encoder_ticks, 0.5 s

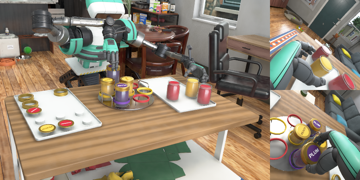R joints 149 50 -108 128 82 -93 99, 484 -157 149, 1 -1 -100, 90 -44 2, 64, tips 15 8 125, 23 88 126, 6 87 126, -10 43 56, -22 42 51. L joints 57 56 -38 92 83 -19 63, 716 220 94, 40 -89 -24, -91 -41 -1, 83, tips 15 2 124, 21 -96 126, 4 -95 126, -13 -96 122, -27 -95 107. Torso joints 120. Base. Camera 1612 -965 580, -70 60 -37, 63 77 6
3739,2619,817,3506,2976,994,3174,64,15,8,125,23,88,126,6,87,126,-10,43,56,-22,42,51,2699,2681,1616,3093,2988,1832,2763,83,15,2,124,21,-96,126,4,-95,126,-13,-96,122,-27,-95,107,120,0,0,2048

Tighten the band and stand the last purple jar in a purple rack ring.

3740,2618,819,3505,2978,993,3173,49,15,32,122,22,76,126,6,77,124,-11,42,56,-21,42,51,2703,2673,1613,3082,2968,1834,2778,83,15,2,124,21,-96,125,4,-96,126,-13,-96,122,-28,-97,107,120,0,0,2048
